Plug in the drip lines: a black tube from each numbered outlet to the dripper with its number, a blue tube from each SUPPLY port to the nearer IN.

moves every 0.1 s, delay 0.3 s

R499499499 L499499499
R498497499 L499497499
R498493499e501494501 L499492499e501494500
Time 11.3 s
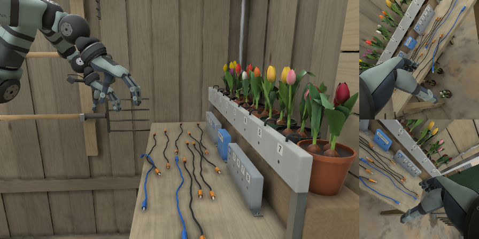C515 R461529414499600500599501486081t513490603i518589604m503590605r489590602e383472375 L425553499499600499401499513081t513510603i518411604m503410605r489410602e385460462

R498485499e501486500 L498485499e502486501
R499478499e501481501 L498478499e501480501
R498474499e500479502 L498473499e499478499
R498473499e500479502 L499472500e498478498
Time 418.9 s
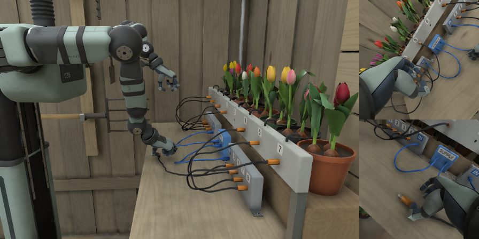C515 R484597481493591540598500517022t514516591i513565592m505537562r492534555e465492420 L488539520500600501401500511013t514478591i514443592m505463563r492466556e435470578

R495501500t500502500
R496502500t499501500i500498499
R496503500t500505499i501494498m500500498r500500498
R496502500t500502500i500500501m499500500r500499500
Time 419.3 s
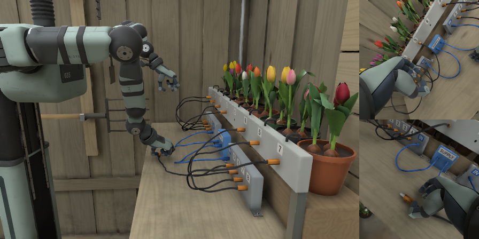C515 R482597481493591540598500517017t514518590i514558592m505537562r492534555e464493420 L488539520500600501401500511013t514478591i514443592m505463563r492466556e435470578

R496502500i500502501r500500501
R496502500m500500501r500500501
R496502499
R497502499
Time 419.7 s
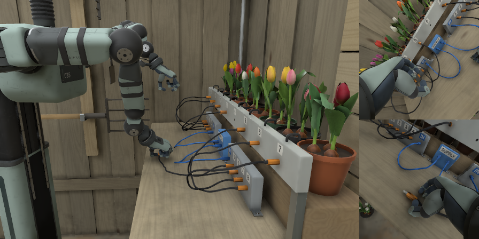C515 R481598481493591540598500517012t514522590i514556591m505537562r492533555e464494421 L488539520500600501401500511013t514478591i514443592m505463563r492466556e435470578

R497502500
hold
hold
hold
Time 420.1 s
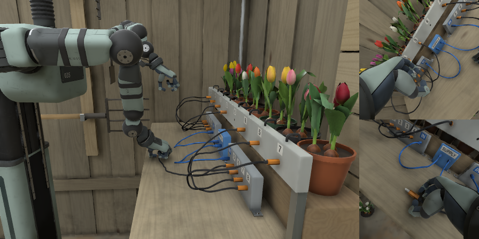C515 R480599482493591540598500517013t514521590i514558592m505537562r492534556e464495421 L488539520500600501401500511013t514478591i514443592m505463563r492466556e435470578

R498501499500503500500i500499500
R498502500500505500500t500503499i500496499m500500499r500500499
R498502500t501507498i501493497m500500497r500500498
R498503500t501511497i501490496r500500497
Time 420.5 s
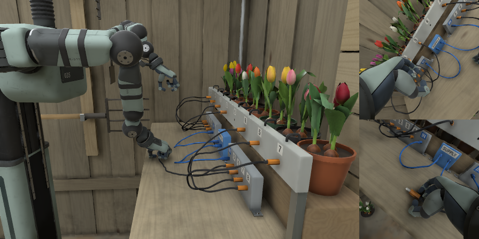C515 R480600482493591540599500517013t514521590i514558592m505537562r492534556e464495421 L488539520500600501401500511013t514478591i514443592m505463563r492466556e435470578

Rt501510497i501491496m500500497
R500501499t501507498i501494498m500500497r500500498
Rt500506499r500500498
Rt500507498i501494498m500500497r500500498
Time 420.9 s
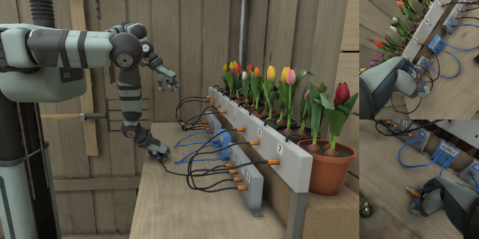C515 R479600482494591540599500513002t515528588i515550589m505537559r492534553e464497421 L488539520500600501401500511013t514478591i514443592m505463563r492466556e435470578

Ri501493498r500500498
Rt500508497i501492497m500500498r500500498
Rm500500498r500501498
hold
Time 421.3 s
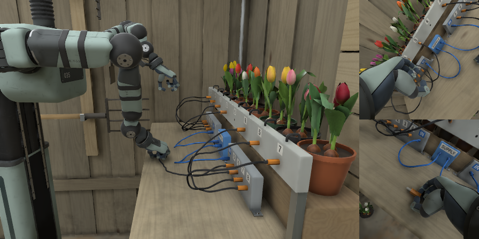C515 R479600482494591540599500513001t515530588i515550589m505537555r492534550e464497421 L488539520500600501401500511013t514478591i514443592m505463563r492466556e435470578

hold
R499497499t502515493i503486492m500501500r500501499
R499493499t503522486i505479486
R500488499500503502500t503521487i505480486m500501499r500501499
R501485498499507504500t502518490i504482489m500501498r500501498
R502481498499511506500t502514493i503486492
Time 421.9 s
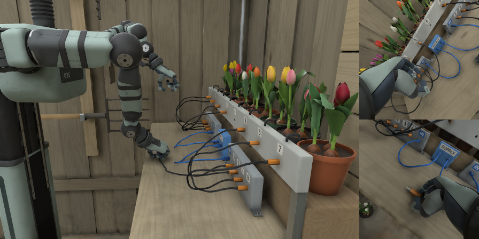C515 R479600482494591540599500513001t515530589i515550590m505537554r492535548e464496421 L488539520500600501401500511013t514478591i514443592m505463563r492466556e435470578

R503478498499514507500t501510495i502489494e500492493
R505476496499515508500e500490494
R507476494500516509500
R508475493501516509500
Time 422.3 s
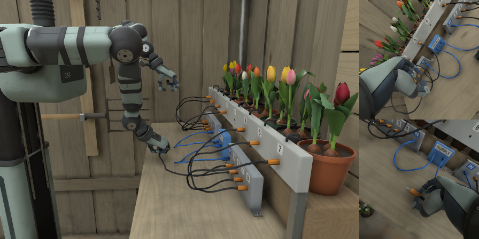C515 R480594481493592540600506504001t515530589i515549591m505538552r492536546e464492420 L488539520500600501401500511013t514478591i514443592m505463563r492466556e435470578

R510474492501516509500
R511473491501516509500
R512474491502516509500
R512475491503516508500
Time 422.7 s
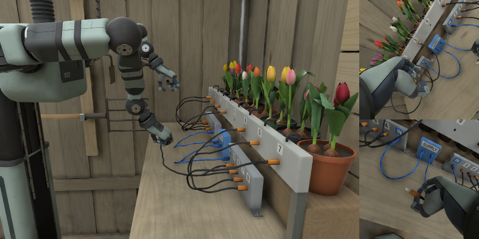C515 R483584480491590542596519480001t514530590i517549591m505538552r492536546e464487417 L488539520500600501401500511013t514478591i514443592m505463563r492466556e435469578

R512476491504516508500
R514477491505516508500
R515479492505516508500
R516482492505516507500
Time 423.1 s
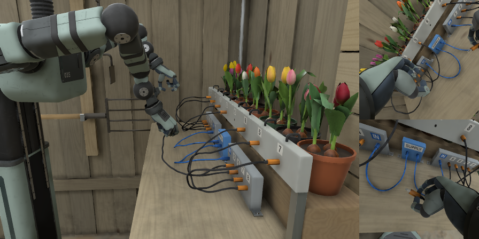C515 R488573476490588547586532459001t514530590i517549591m505538552r492536546e463480414 L488539520500600501401500511013t514478591i514443592m505463563r492466556e435469578

R516484493506516507500
R517487493506516507500t503511494m500500501r500500501
R518489494507516506500
R520493495507516505500
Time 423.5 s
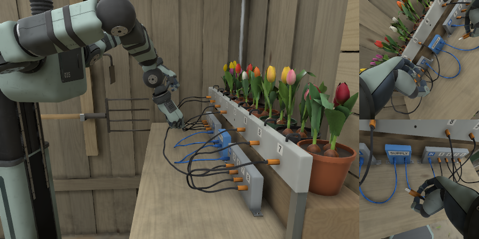C515 R495564473492583555569544443001t514530590i517549591m505538552r492536546e462476409 L488539520500600501401500511013t514478591i514443592m505463563r492466556e435469578

R521495496507516505500
R524496497508516504500
R527498497509516504500
R528499497509516503500
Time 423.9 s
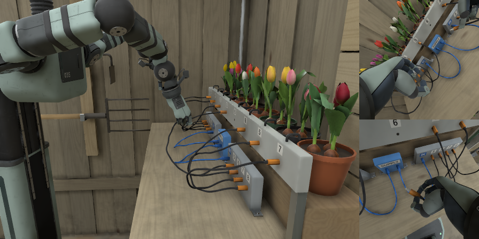C515 R504559471499577564549556433001t515530590i517549591m505538553r492536547e462477407 L488539520500600501401500511013t514478591i514443592m505463563r492466556e435469578

R527500498509516502500t503513493i501488493
R524501498509516502500t503516491i501486491
R521502499509516502500t504518489i503484489
R520503500509516501500t503517490
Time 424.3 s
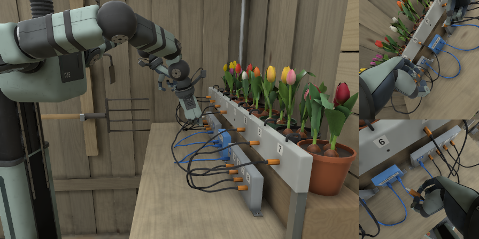C515 R516558471511569572529567431001t515530590i517549591m505538553r492536547e463481408 L488539520500600501401500511013t514478591i514443592m505463563r492466556e435470578

R518505500508515500500t502513493i502488493m500500499r500500499
R514504499506511499500t501511494i502490494
R510502499504507499500
R504501500503504500500t502511494i502489494
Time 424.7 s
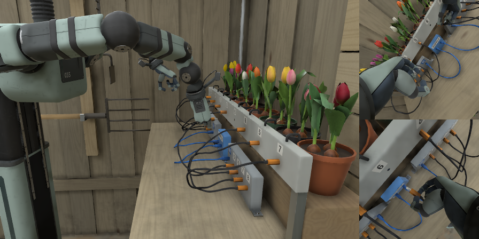C515 R527559471527560576510576436001t516530589i515549591m505538553r492536547e464487410 L488539520500600501401500511013t514478591i514443592m505463563r492466556e435469578

R500500500
hold
hold
R508499499499498501500
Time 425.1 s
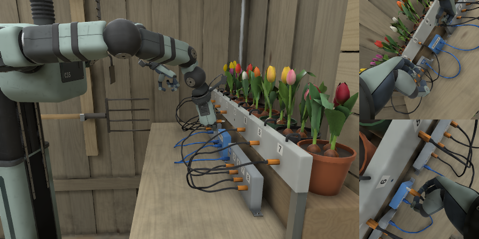C515 R532561471536554576503580441001t515530589i515549591m505538552r492536546e465490411 L488539520500600501401500511013t514478591i514443592m505463563r492466556e435469578

R517498500499497502500
R518498501500497503500
R513498501
R509498499
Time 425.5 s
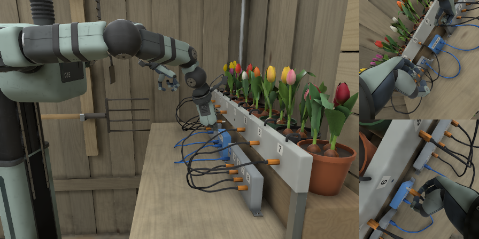C515 R534561471535555576503580441001t516530589i515549591m505538552r492536546e465490413 L488539520500600501401500511013t514478591i514443592m505463563r492466556e435470578

R507498498
R506499498
R506498499t502512494i503488493m500500501r500500501
R508498498t503515492i503486491
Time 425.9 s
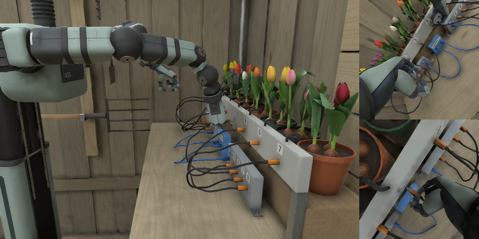C515 R540560471532556577502580441001t516530589i515549591m505538552r492536546e464493425 L488539520500600501401500511013t514478591i514443592m505463563r492466556e435469578

R509498498500500499500t504517490i504483489
R506499498t505520488i505481487
R504498497t506522486i505480485
Rt507523484i506478483
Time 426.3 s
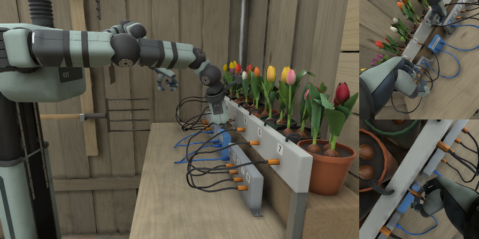C515 R543560471532555577503581441001t514530589i515549591m505538552r492536547e462497433 L487538520500600501401500511013t514478591i514443592m505463563r492466556e435469578

Ri506478482
hold
R500501496e502496493
R495501496e504489483
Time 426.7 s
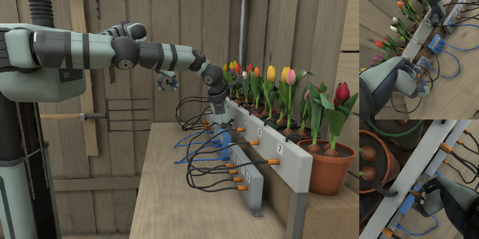C515 R543560472531556577503581441000t513531589i515550591m505538553r492536547e461498435 L487539520500600501401500511013t514478591i514443592m505463563r492466556e436469578

R488500497
R482500498
R477500498
R477498498
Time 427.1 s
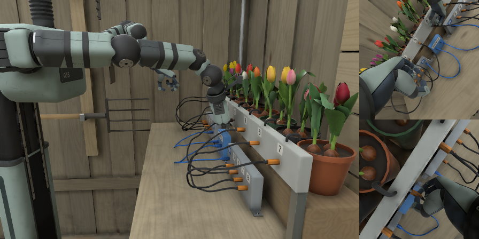C515 R543560472532555577503581441001t514531589i515549591m505538553r492536547e462496432 L488539520500600501401500511013t514478591i514443592m505463563r492466556e436470578

R481499499
R489500499t503522485i505479484
R496500499t503520487i505481486
Rt502516491i504484490m500500499r500500499
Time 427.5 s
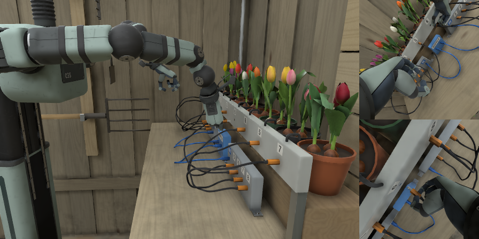C515 R536561471532556577503580441000t516531589i515549591m505538553r492536547e465491417 L488539520500600501401500511013t514478591i514443592m505463563r492466556e435470578

Rt501512494i502488493
Rt501510495i502489494
Ri501489493
hold
